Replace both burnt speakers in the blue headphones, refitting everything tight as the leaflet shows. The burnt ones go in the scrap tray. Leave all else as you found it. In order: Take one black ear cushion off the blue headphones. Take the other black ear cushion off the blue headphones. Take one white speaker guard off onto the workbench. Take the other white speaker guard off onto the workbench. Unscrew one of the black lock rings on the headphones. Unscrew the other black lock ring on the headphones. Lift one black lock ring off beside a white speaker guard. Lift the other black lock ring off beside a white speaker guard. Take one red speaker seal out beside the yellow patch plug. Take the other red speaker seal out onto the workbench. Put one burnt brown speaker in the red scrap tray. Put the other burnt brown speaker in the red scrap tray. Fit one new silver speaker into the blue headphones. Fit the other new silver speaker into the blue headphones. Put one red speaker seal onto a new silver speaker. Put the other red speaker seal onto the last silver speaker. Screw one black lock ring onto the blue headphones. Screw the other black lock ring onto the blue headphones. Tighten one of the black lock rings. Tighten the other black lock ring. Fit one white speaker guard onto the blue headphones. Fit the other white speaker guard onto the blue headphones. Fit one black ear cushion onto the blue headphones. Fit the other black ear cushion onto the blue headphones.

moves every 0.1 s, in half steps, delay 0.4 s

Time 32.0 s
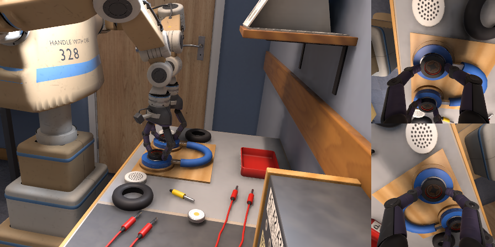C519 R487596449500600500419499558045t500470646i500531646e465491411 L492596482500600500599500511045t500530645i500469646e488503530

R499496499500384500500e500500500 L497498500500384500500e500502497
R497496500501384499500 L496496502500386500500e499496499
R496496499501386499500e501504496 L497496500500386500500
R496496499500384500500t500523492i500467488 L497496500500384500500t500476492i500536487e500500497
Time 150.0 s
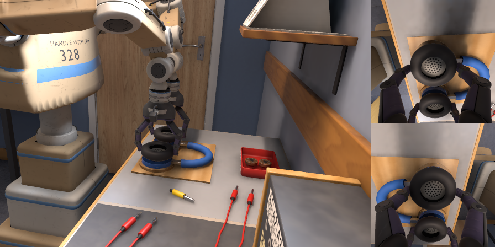C519 R487594449500600500401500516090t500446646i500552646e467497407 L492593482500600500599500484090t500555646i500448646e487498530

L497518500
L497520500
R497498500 L499516501
R497508500 L499518501
R500520500 L499522501t500460494i500558484
R500522500
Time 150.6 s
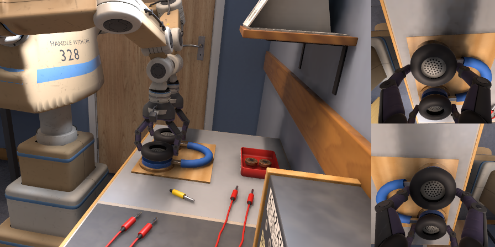C519 R487594449500600500401500516090t500446646i500552646e467497407 L492596482499600500599501484090t500555646i500448646e487499529

R500518500 Lt500470497i500546492
R500518500 L496510502t500490501i500517501
R500520500 L496500502t500501500i500499500
R497520500 L499498501t500503500i500497500
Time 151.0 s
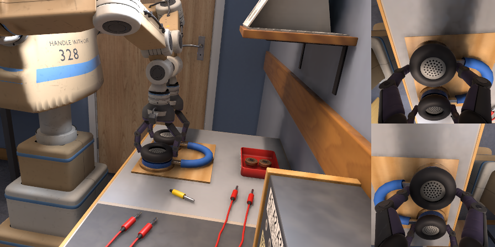C519 R487596449500600500401500516090t500446646i500552646e467499407 L492597482500600500599500484090t500553646i500447646e487500529

Rt500529498i500454493 L499500501t500504500i500495500
R496510502t500510501i500483501 Lt500506500i500493501
R496500502t500498500i500500501
R496498502t500497500i500502501 Lt500501500i500499500
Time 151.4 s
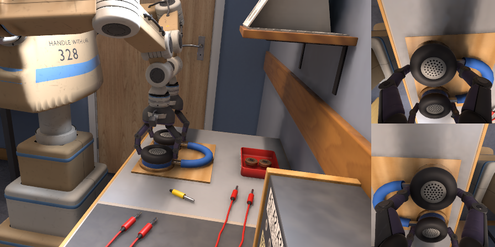C519 R487597449501600500401501516090t500447646i500554646e467500407 L492596482500600500599500484093t500556645i500446646e487500529

Rt500495499i500504500
Rt500492500i500507500 Lt500500501i500502500
Rt500494500i500505500
Rt500498500i500501500
